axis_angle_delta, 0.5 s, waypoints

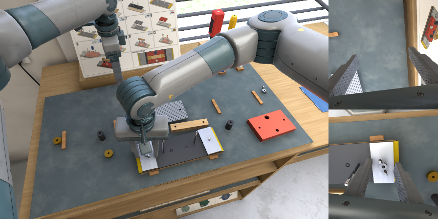R 435 107 62, 0 0 -100, 21 98 0, 46. L 735 141 135, 0 0 -100, 100 0 0, 105. Base. Camera 161 124 632, 59 -16 -79, -26 -96 0

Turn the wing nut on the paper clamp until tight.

right position: 0.0 0.0 0.0; rotation: 0.00 0.01 1.00 13.8; gripper: 0.7
left position: 0.0 0.1 -0.1; rotation: 0.98 0.03 0.18 0.1
base: 0.0 0.0 0.0
